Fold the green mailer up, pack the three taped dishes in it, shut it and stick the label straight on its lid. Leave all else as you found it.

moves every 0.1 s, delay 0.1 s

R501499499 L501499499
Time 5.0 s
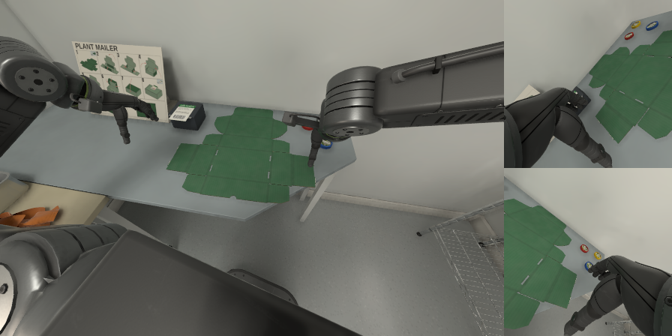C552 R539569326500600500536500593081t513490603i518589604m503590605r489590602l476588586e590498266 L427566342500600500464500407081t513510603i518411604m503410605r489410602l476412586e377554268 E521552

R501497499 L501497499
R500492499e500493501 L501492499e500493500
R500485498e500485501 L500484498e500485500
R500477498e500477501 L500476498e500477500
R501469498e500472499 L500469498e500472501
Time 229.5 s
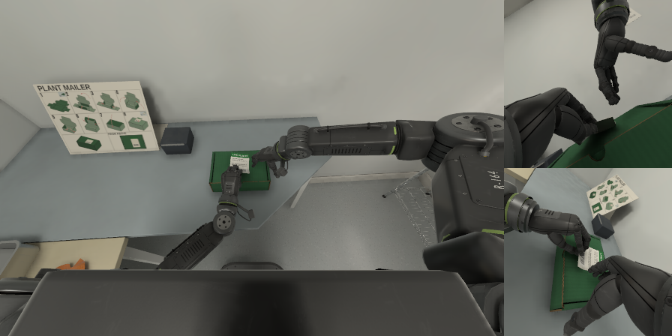C556 R511623340509599495416510553081t513489603i518589604m503590605r489590602l477585587e593551305 L489627339518552584505585447000t512468604i517460605m504456605r489458602l477461592e427619238 E500556

R462512538497491496500
R471520521
R483523509e473515506 L500499499
R493518501
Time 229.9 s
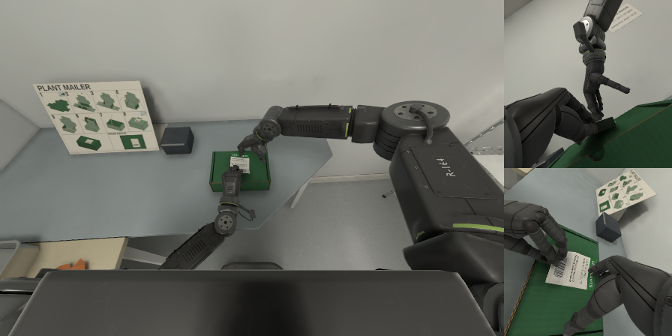C556 R499626354515598491412518543081t513489603i518589604m503590605r489590602l477585587e574553313 L489627339517552584506584447000t512468604i517460605m504456605r489458602l477461592e428619238 E500556

R498504495
R501494488 Lt503493498i500505498m500500499
R501492480 Lt503492498
R501494477 Lt503491497i500506498m500501500
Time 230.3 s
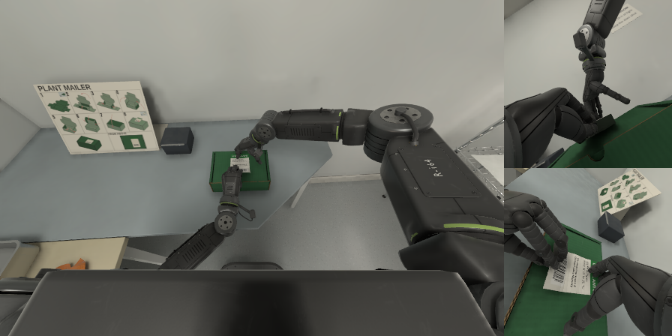C556 R497629353515599492411517543081t513489603i518589604m503590605r489590602l477585587e572554313 L489628339517552584506585447000t512468604i517460605m504456604r489458602l477461592e428619238 E500556

R501500478 Li500505498
R501506483 Lm500502499
R501511488
R500511492
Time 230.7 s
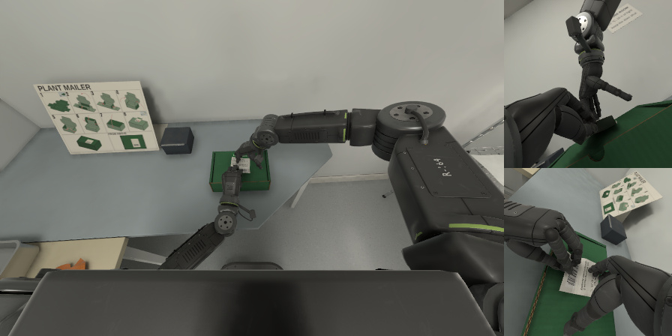C556 R497628348515599492411517543081t513489603i518589604m503590605r489590602l477585587e575553313 L489627339517552584506585447000t513467604i518459605m503456605r489458602l477461592e428619238 E500556

R500508494
hold
Rm501500501
Rm502500502 Lt503490497i498509497
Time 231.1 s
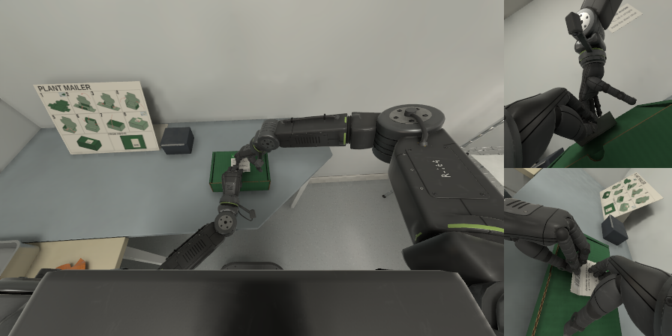C556 R497630346514599493411515543081t513489603i518589604m502590604r489590602l477585587e575555313 L489628339517552584505585447000t513467604i518458605m503457604r489458602l477460592e428619239 E500556

R501505498 Lt503488496m500501500l502502499
Lt503486495r500501500
Lt502492497i500504498l501501499
Rm502500502 Lt500499500i501500500m500499500r500499500l499500500
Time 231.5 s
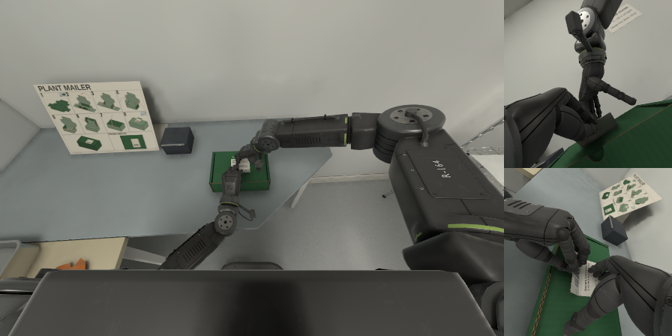C556 R497630346513599494411515543081t513489603i518589604m502589605r489590602l477585587e575555313 L489628339517552584505585447000t513469604i517460605m503458604r489458602l476459592e428619239 E500556

Lt500501500i501498501m500498500l500499500
Rm503501502 Lt500501500i500497501m500497500r500497500l500498500
Rm503501501 Lt501501499i500496501m500497500r500497500l500497500
Lt501502499i500496500m500497500r500497500l500496500
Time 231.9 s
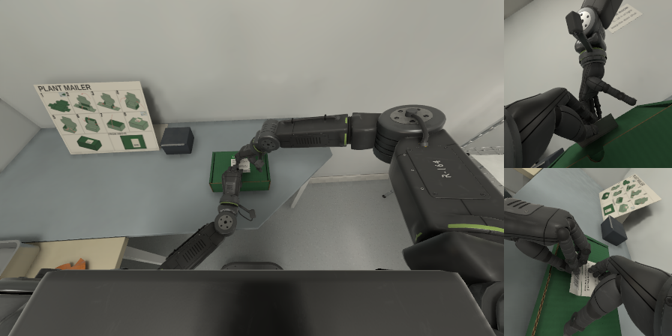C556 R497630347513599494411514543081t513489603i518589604m503589605r489590602l477585587e575555313 L489627339517552584505585447001t512471605i518459605m503456603r489457602l476458592e428619239 E500556

Lt501507500i500488501m500492501r500490500l500490500
Lt501508500i500485501m500492502r500490500l500488500
Rm503501501 Lt501508500i500493499m500493501l500491500
Li500494499r500496501l500494500
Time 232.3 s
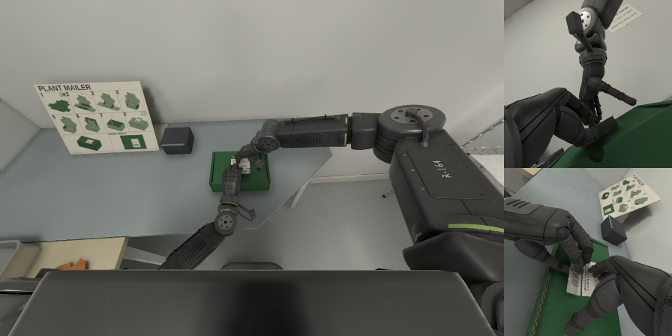C556 R497630347513599494411514544081t513489603i518589604m503589605r489590602l477586587e575555313 L489627339517552584505585447018t512478604i518448606m503448605r489447601l476447592e428619239 E500556

R501506498498499497500 Lt501503499m500498500l501497500
hold
Lt501500500i500499500
Lt500499500
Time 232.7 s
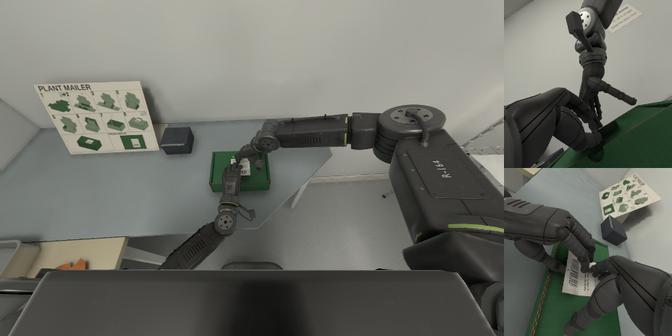C556 R497630347513599494411515543081t513489603i518589604m503589605r489590602l477586587e575555313 L489628339517552584505585447025t513482604i518445605m503445605r489444602l477443592e428619239 E500556

Lt500498500
Rm503501500 Lt500497500
R500506497
Lt501497500
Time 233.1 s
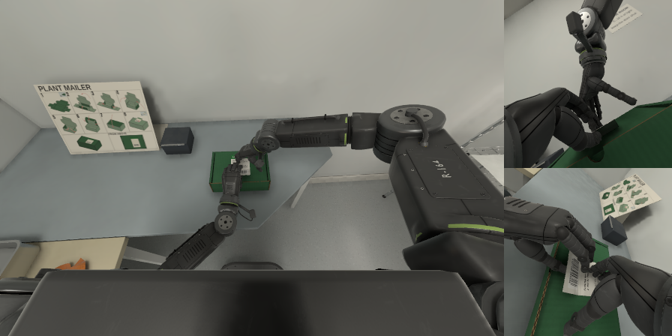C556 R497630347513599494411515543081t513489603i518589604m503590605r489590602l477586587e575555313 L489627339517552584505585447024t513481604i518445605m503445605r489444602l477443592e428619239 E500556

Rm503501501 Lt501498501
hold
hold
L499500501
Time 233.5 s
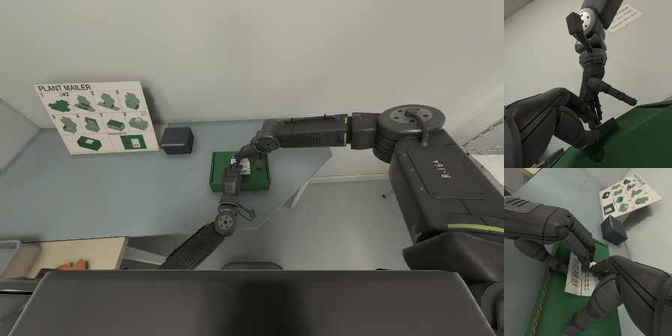C556 R497630347514599494411515543081t513489603i518589604m503590605r489590602l477586587e575555313 L489627339517552584505585447021t513478605i518445605m503445605r489444602l477443592e428619239 E500556

hold
Rm503501502
Lt500501500
Lt499500500
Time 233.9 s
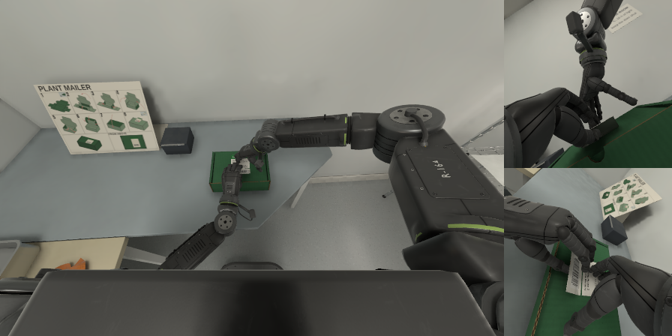C556 R497630347514599494411515544081t513489603i518589604m503590605r489590602l477586587e575555313 L489627340517552584505585447020t513478605i518445605m503445605r489444602l477443592e428619239 E500556

Lt499499499
hold
L499499499t500499500
L498499494
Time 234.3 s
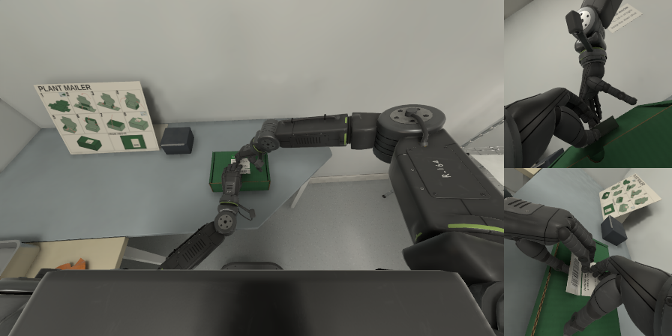C556 R497630347513599494411515543081t513489603i518589604m503590606r489590602l477586587e575555313 L489627340517552584505585447020t513477604i518445605m503445605r489444602l477443592e428619239 E500556

L497497487
L496495480
R501505497m503502500 L495493475
R501499494 L493489469
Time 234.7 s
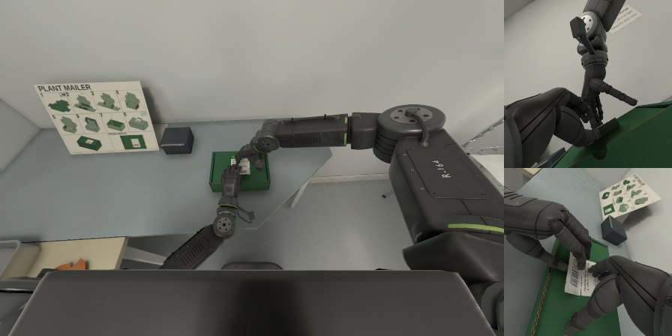C556 R497630347513599494411515543081t513489603i518589604m503589606r489590602l477586587e575555313 L488626336517552584505585447019t513477605i518445605m503445605r489444602l477443592e426618235 E500556

R501492491e501490501 L490484464t500502500i500498500m500497500r500498500l500497500
R502485483 L478480468t500508500i500492500m500492500r500492500l500492500
R502481477m500499500 L463479476t500513500i500487500m500487500r500490500l500489500
R502485473m498498500 L452479483t500517500i500483500m500485500r500485500l500486500
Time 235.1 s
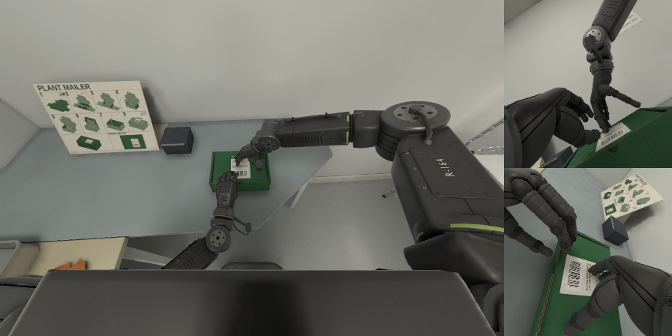C556 R498627343515599493411517543081t513489603i518589604m506592606r489590602l477586587e577551312 L484621325517552584505584447029t512481605i518440605m503440605r489439603l477438592e418614226 E500556

R501494473 L446479487t500518500i500483500m500483500r500486500l500486498e448468489
R501504479m498499500 L444479489t500518500i500482500m500482500r500482500l500486496
R501513486 L445479490t500516498i500485499m500483500r500484500l500488494
R500518492 L459484493
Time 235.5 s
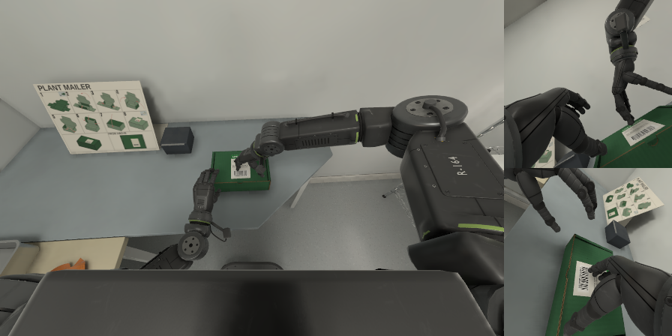C556 R498625336516598492411517543081t513489603i518589604m504590605r489590602l477586587e579550312 L469616322517552584505584447067t512501605i518420606m503421605r489423603l477423591e406607223 E500556

R500518496 L477490495r500493499l499494497
R501505498
R504490499 Ll499496498
R516480502
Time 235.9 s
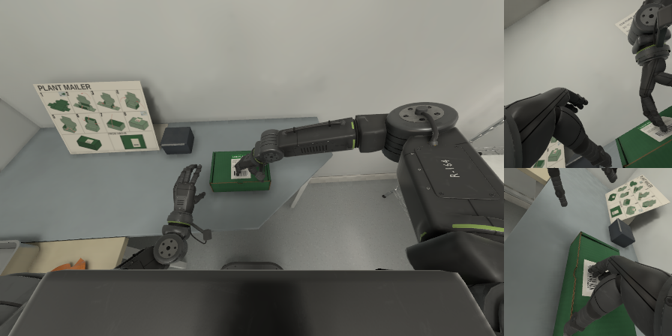C556 R498630335516598492411517543081t513489603i518589604m503590605r489590602l477586587e579553312 L459612320517552584505584447081t512510603i518411604m503411605r489411602l477414587e396599222 E500556

R529474505e526479491
R543474507
R552474509
R556474510
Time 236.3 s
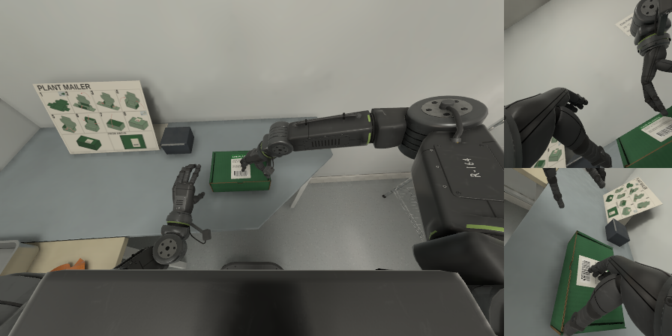C556 R505623336516598492411517543081t513489603i518589604m503590605r489590602l477586587e586548309 L459611320517552584506585447081t512510603i518411604m503411605r489410602l476412586e396599221 E500556

R558475510
R558475510
R556476510e536489471
R541482507e523491480
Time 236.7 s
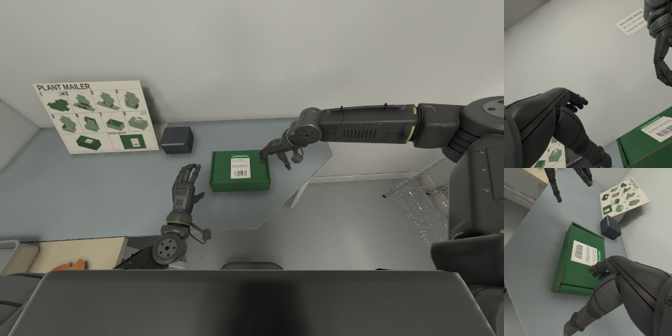C556 R525614340515599492411517543081t513489603i518589604m503590605r489590602l477586587e602542298 L459611320517552584505585447081t512510603i518411604m503411605r489410602l476412586e396599222 E500556

R524489504
hold
hold
hold
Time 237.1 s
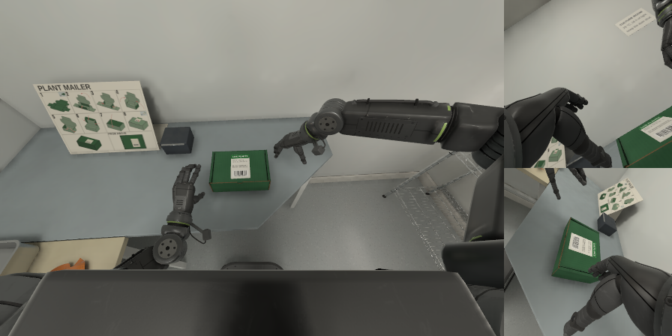C556 R533610342515598492411517543081t513489603i518589604m503590605r489590602l477586587e606541296 L459612320517552584505585447081t512510603i518411604m503411605r489410602l476412586e396599222 E500556

hold
hold
hold
hold
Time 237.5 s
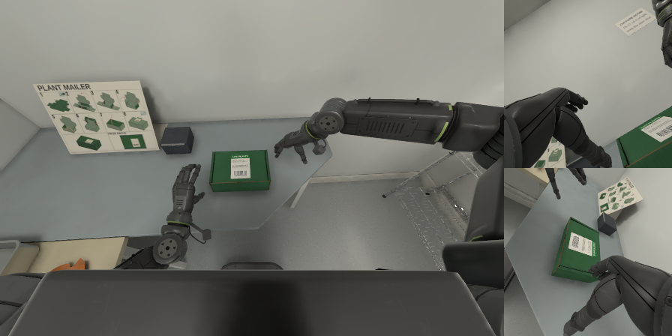C556 R534610342516598492411518543081t513489603i518589604m503590605r489590602l477586587e606541295 L459611320517552584505585447081t512510603i518411604m503411605r489410602l476412586e396599222 E500556

hold
hold
hold
hold
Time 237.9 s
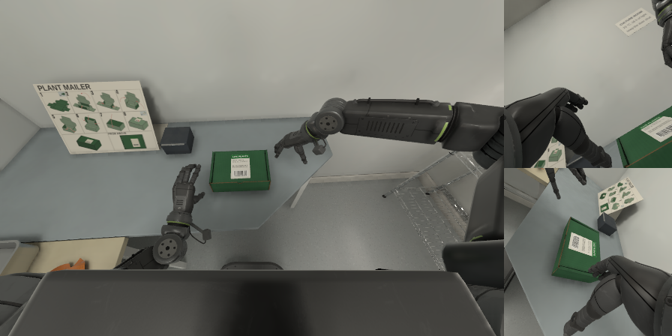C556 R534610342516598492411518543081t513489603i518589604m503590605r489590602l477586587e606541295 L459612320517552584505585447081t512510603i518411604m503411605r489410602l476412586e396599222 E500556

done
